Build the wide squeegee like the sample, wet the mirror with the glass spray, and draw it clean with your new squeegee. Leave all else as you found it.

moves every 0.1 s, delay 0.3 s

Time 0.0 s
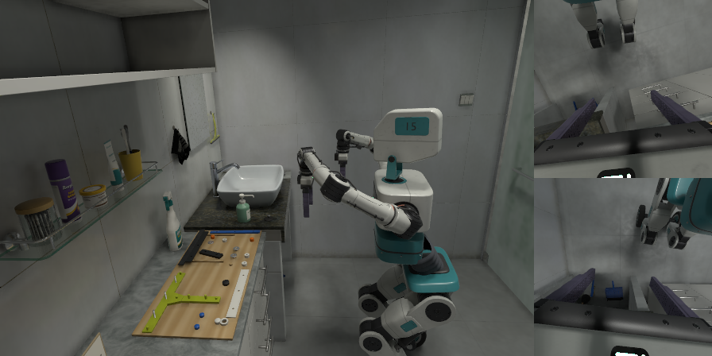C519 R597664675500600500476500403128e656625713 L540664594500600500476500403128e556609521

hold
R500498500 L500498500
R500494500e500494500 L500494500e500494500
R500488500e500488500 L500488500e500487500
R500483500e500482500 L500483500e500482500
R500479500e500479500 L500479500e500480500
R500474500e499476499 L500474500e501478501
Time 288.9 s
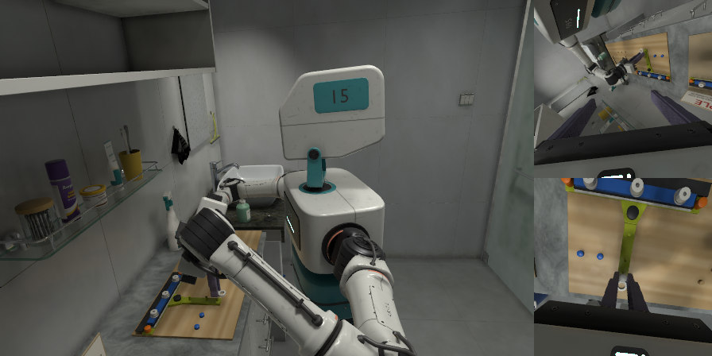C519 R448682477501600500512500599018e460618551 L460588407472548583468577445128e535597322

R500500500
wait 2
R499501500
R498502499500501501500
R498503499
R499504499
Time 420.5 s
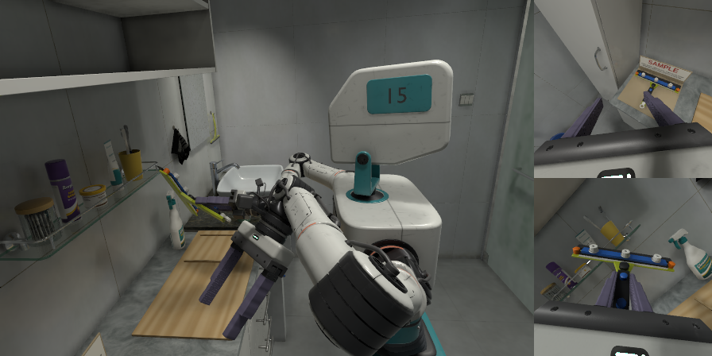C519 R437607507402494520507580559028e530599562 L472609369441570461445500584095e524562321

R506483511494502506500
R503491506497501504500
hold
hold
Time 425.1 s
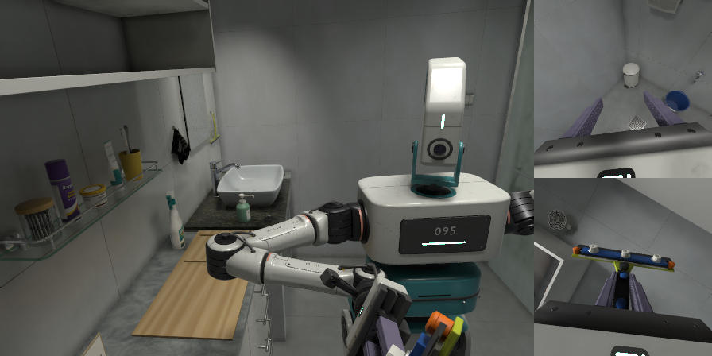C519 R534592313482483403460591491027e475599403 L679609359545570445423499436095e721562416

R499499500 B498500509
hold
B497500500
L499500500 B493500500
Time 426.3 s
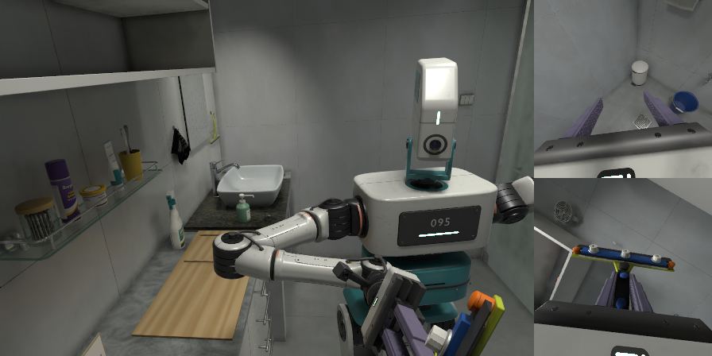C519 R543593321489483402461591489027e478599407 L684609377549571448428500431095e722562435

B453500496
B449500495
B446500495
B443500495
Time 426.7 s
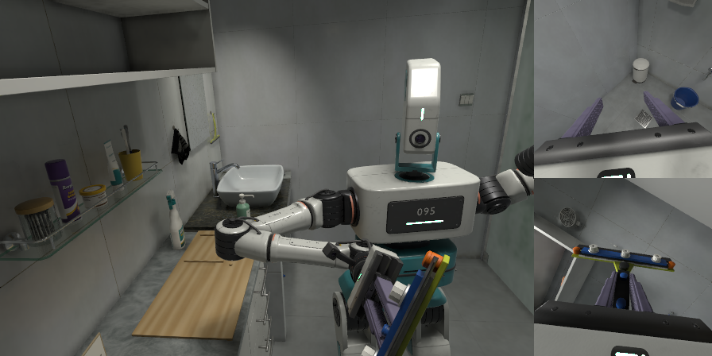C519 R540592339488483402461591489027e476599425 L682609393548570448427500432095e721562451

B440501494
B437501494
B434500494
B432500493
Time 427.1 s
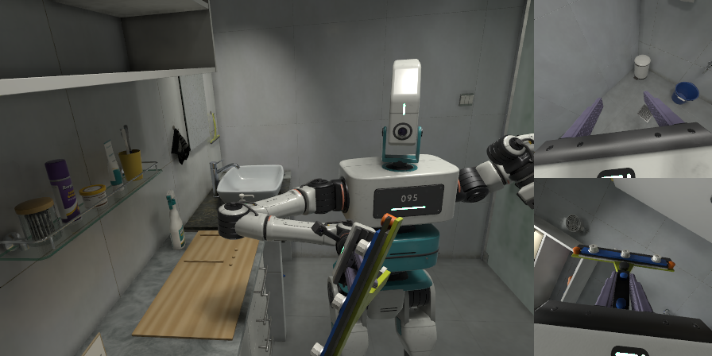C519 R537592363487483402461591490027e474599451 L680609415547570447426500433095e719562473

B431500493
B429501493
B427501493
B426501493
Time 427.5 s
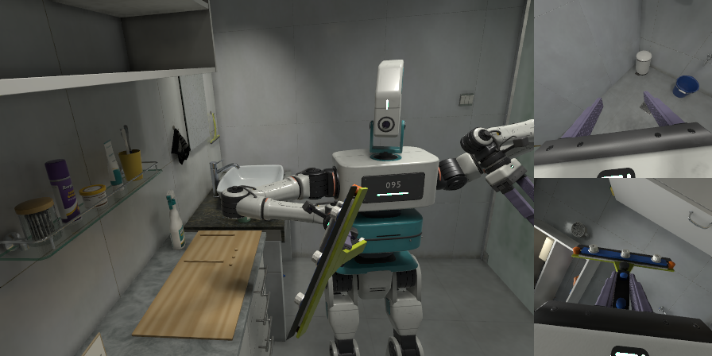C519 R534592389485483403461591490027e472599482 L677609438546570446425500434095e718562499

B426500493
B426500493
B426500493
B425501493
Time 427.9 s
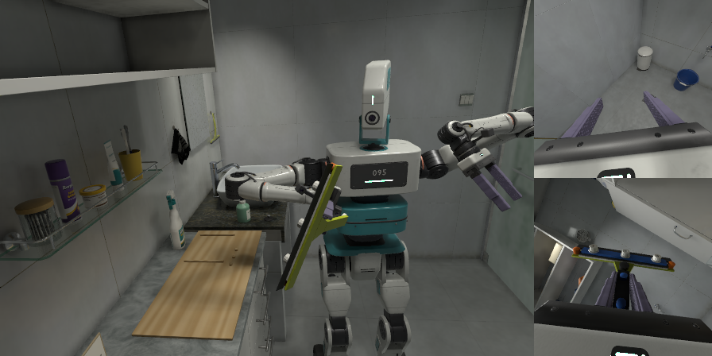C519 R530592426483483403460591491027e471599516 L675609472545570445423500436095e717562528

B426501493
B427500493
B428500493
B429500493
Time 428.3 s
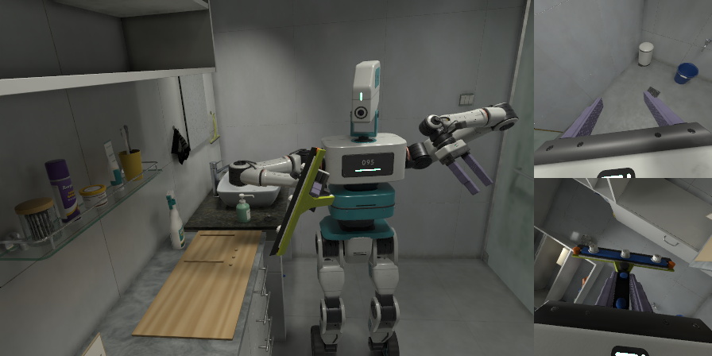C519 R527592460480483403460591492027e470599552 L673609503544570444422500438095e717562558

B431501494
L501500500 B433501494
B436500494
B439500494
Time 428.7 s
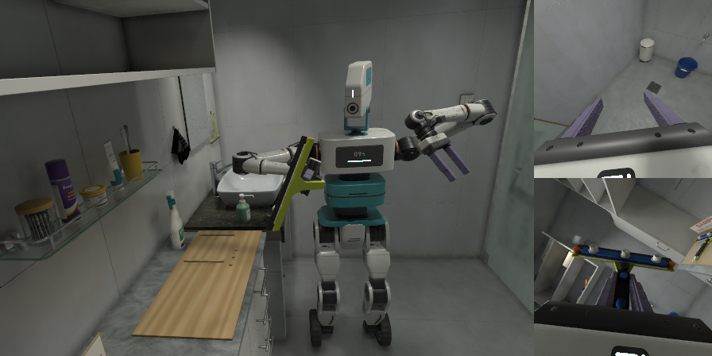C519 R526593489479483404460591493027e470599586 L672609529543570443421500439095e717562587

B441500494
B444500495
B447500495
B451501495
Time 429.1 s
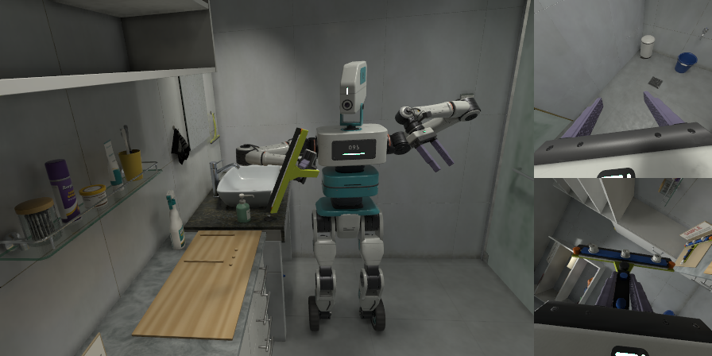C519 R525592523477483404460591494027e471599617 L672609560542570443419500441095e718562614

B455501495
B459500496
B462500497
B467500497
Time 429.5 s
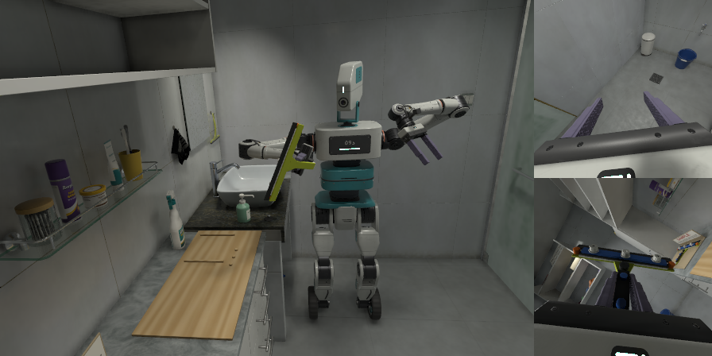C519 R524592545475483405460591494027e472599642 L672609580541570442418500442095e719562635

B471500497
B476500498
B481500498
B485500499
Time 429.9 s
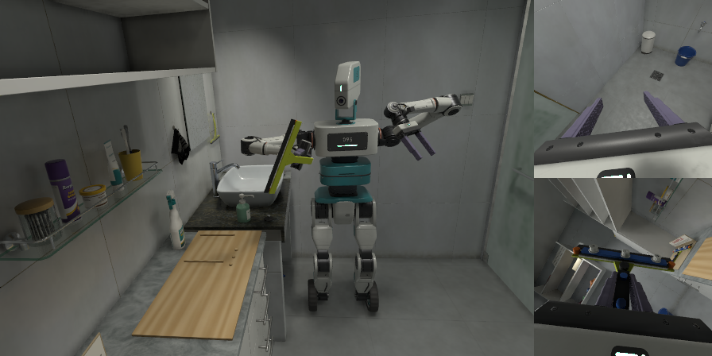C519 R524592566474483405460591495027e473599660 L673609598540570441418500443095e720562650

B490500499
B495500499
B499500498
B500500492
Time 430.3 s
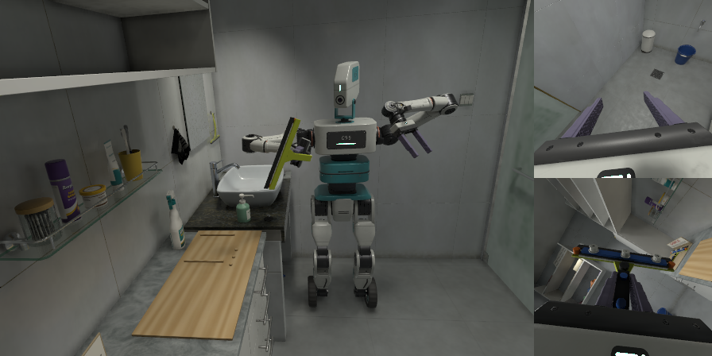C519 R524592575474483405460591495027e474599670 L673609607540570441417500444095e720562659

B500500484
B500500474
R499499501 B500500466
L499500500 B500500458
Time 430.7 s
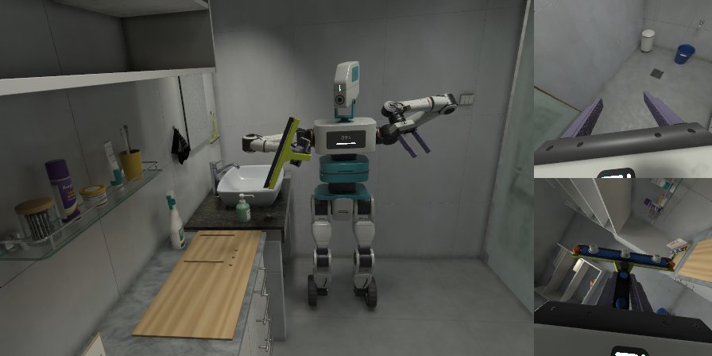C519 R524592576473483405460591495027e474599673 L673609608539570441417500444095e720562659

R499499501 L499500500 B499500450
B499500443
B500500438
B500500433
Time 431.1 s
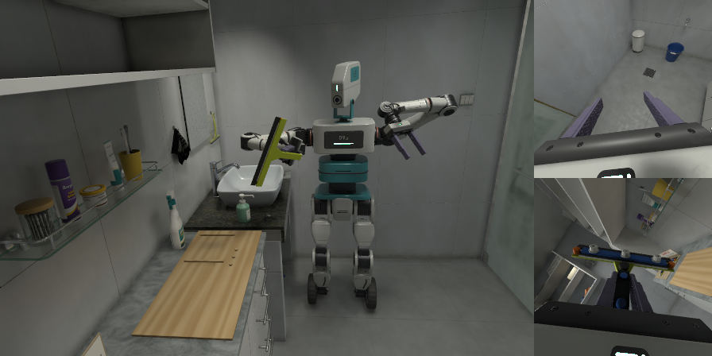C519 R510593585463483408459591500027e470599686 L661609601533570437412500453095e714562648

R500499500499501501500 B500500427
B500500423
L499499501 B500500421
R500498500 B500500420
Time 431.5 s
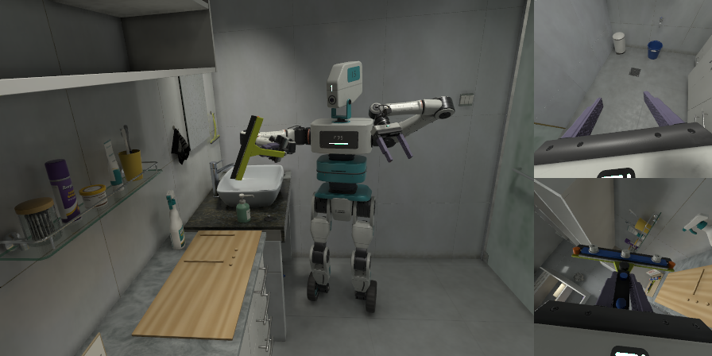C519 R488593606447483417460591507027e468599712 L640609593521571432405500470095e700562628

L500500500 B500500419
B500500419
B500500420
B500500422
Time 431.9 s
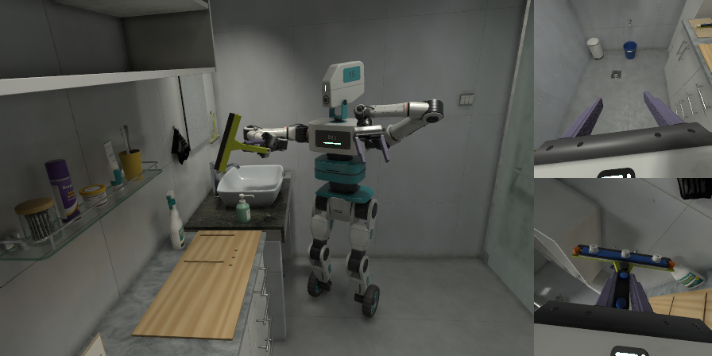C519 R466593637428483432463591517027e472599744 L610609588504571429400500494095e677562608

B500500425
B500500429
B500500433
B500500439
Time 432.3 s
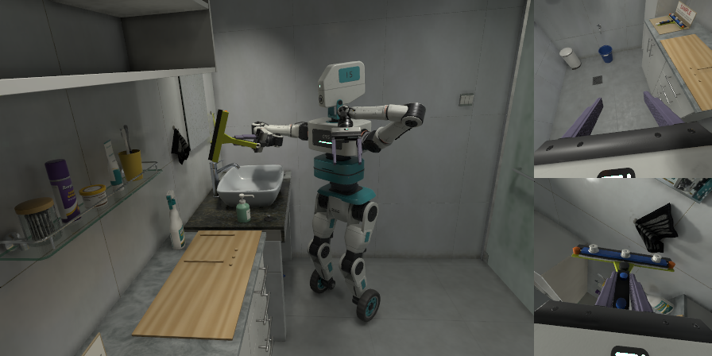C519 R452592673414483452468591525027e484599775 L580609590487571430402500518095e650562594

L501500500 B500500446
R500499499 B500500453
B500500460
R501499499 L501500499 B500500469
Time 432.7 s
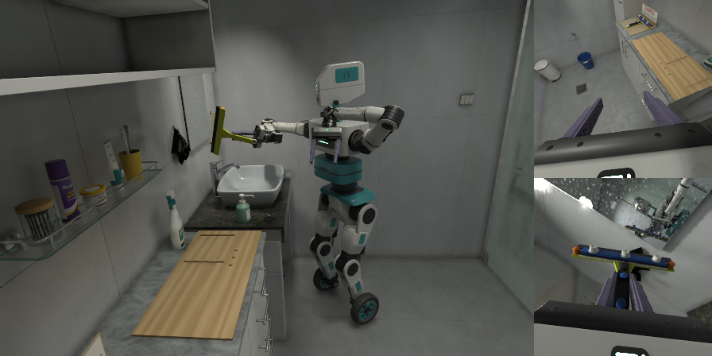C519 R447592705406483471474591531027e499599799 L555609598473571434407500538095e625562587

B500500477
R501498498 B500500486
R500498498500499501500 L501500500 B501500494
B510500499
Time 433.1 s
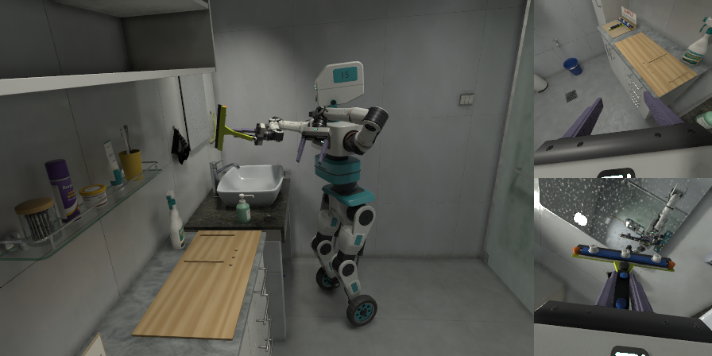C519 R448593725403483483478591534027e511599811 L542609605465570438413500549095e609562586

B524500501
B535500500
B536500500
L500500499 B525500500
